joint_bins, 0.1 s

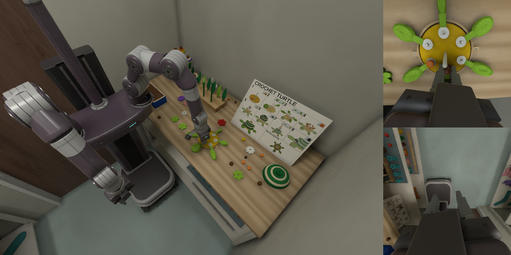R joints -10 14 45 91 0 30 0, 415 -124 122, 1 0 -100, 18 -98 0, 44. L joints 24 29 44 93 -24 11 74, 381 351 35, 4 10 -99, 96 -26 1, 17. Torso joints 752. Base. Camera 778 -29 876, -49 37 -79, 65 76 -4

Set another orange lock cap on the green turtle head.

128 128 128 128 128 128 128 118 128 128 128 128 128 128 128 86 128 128 128 128
